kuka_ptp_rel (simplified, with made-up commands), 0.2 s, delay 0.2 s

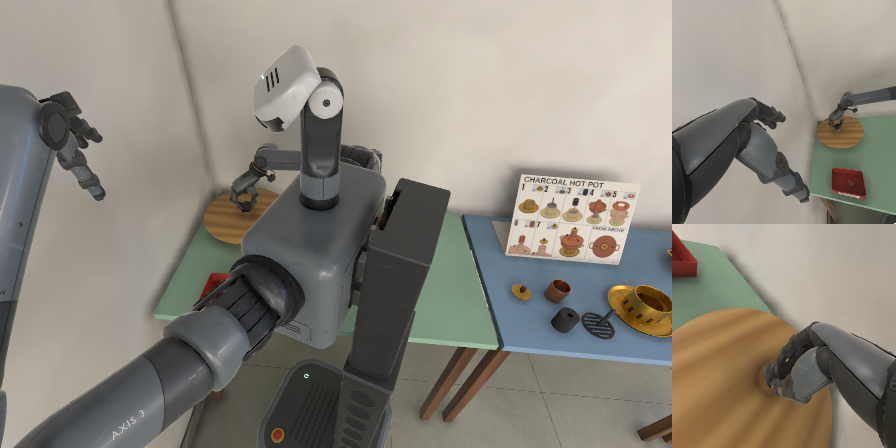R joints 0 62 -12 104 75 -54 -25, 518 -377 852, -2 -1 -100, 79 61 -2, 25, tips 17 26 123, 25 68 124, 6 68 124, -13 40 63. L joints 37 96 26 129 131 -76 32, 362 150 1380, 0 -33 -94, -77 61 -21, 96, tips 17 13 122, 29 -106 123, 6 -107 125, -18 -107 121. Torso joints 695. Base. Camera -134 415 1678, 25 -69 -68, -92 -39 5

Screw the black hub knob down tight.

R: PTP_REL {A1 -0.35, A2 -10.13, A3 -0.52, A4 1.80, A5 -24.51, A6 -10.23, A7 26.41}
R: GRIP(10.4)
L: PTP_REL {A1 -0.28, A2 -0.36, A3 0.46, A4 0.12, A5 -0.17, A6 -0.27, A7 0.15}
